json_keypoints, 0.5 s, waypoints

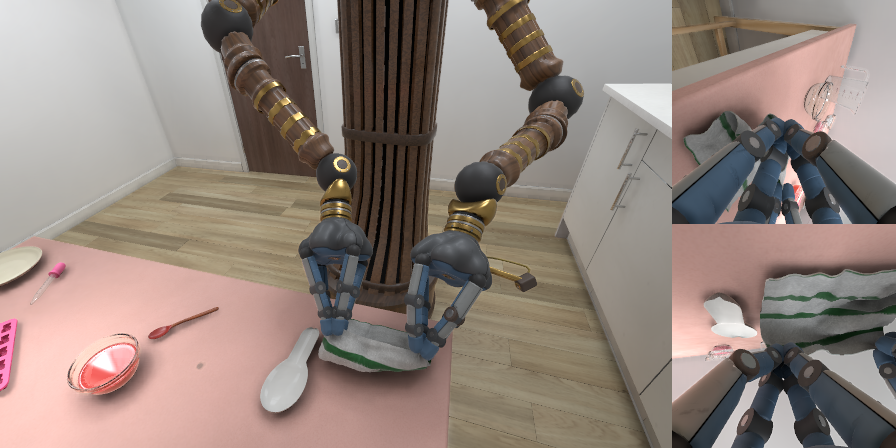R 831 247 875, 76 34 -56, 18 72 67, 0, tips 0 -10 182, 10 -1 184, -2 10 183, -11 0 184. L 809 390 878, 83 -8 -56, 41 77 50, 0, tips 0 10 183, 11 1 184, 0 -7 182, -11 1 181. Camera 1124 434 1309, -72 -41 -56, -46 89 -7
{"right": {"points": [739.7, 206.7, 941.8, 828.8, 239.6, 867.8, 832.4, 254.1, 881.4], "thumb": [0.0, -10.2, 181.8], "index": [10.1, -0.9, 183.8], "middle": [-1.6, 9.6, 183.4], "ring": [-11.1, 0.0, 184.0]}, "left": {"points": [709.9, 399.5, 944.3, 813.2, 397.5, 882.5, 805.1, 382.2, 872.6], "thumb": [0.0, 9.9, 183.3], "index": [11.1, 0.8, 183.8], "middle": [0.0, -7.3, 182.4], "ring": [-11.0, 1.2, 181.2]}}

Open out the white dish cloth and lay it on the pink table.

{"right": {"points": [702.5, 200.8, 909.9, 791.6, 233.8, 835.9, 795.2, 248.2, 849.4], "thumb": [0.0, 9.1, 170.8], "index": [-19.0, 0.4, 168.5], "middle": [-0.5, -18.4, 168.3], "ring": [18.8, 0.2, 168.1]}, "left": {"points": [672.8, 394.5, 911.5, 776.0, 392.5, 849.5, 767.8, 377.1, 839.6], "thumb": [0.0, -11.5, 171.7], "index": [-16.4, 0.1, 168.1], "middle": [0.0, 17.8, 168.2], "ring": [12.7, -0.1, 165.7]}}
